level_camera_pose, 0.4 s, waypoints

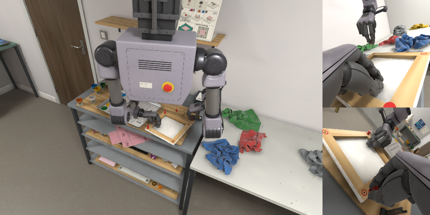R 234 923 1069, -6 99 10, -98 -8 20, 1, tips 16 37 125, 21 54 126, 5 52 125, -12 42 56, -28 40 50. L -2 978 1050, 48 81 -33, -88 42 -24, 0, tips 16 -42 125, 21 -53 126, 5 -52 126, -11 -40 66, -27 -38 59. Base. Camera 1019, 1 61 79, 100 -2 0
R559731517494599510402492520001t500500500i500500500m500500500r500500500l500500500 L499745512548581467412542476000t500500500i500500500m500500500r500500500l500500500 B500500500

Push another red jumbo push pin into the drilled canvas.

R559731517494599511402492520000t501512496i499491497m500496498l500499500 L499746512548581467412542476000t502479490i499513495m500512494r500500495l500500497
